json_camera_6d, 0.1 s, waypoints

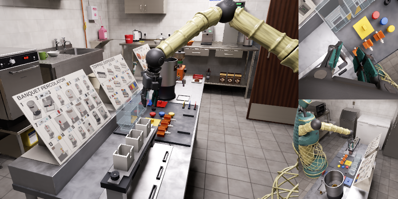R -1 10 1028, -12 84 53, 94 -7 33, 42. Base. Camera 614, 0 -93 -38
{"arm": {"position": [-0.001, 0.010, 1.028], "rotation": [-0.311, -0.538, 0.783, 0.943, -0.071, 0.325], "gripper": 0.042}, "base": [0.000, 0.000, 0.000]}

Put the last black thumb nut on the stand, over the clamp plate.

{"arm": {"position": [0.014, -0.006, 1.084], "rotation": [-0.319, -0.542, 0.777, 0.940, -0.079, 0.331], "gripper": 0.042}, "base": [0.000, 0.000, 0.000]}
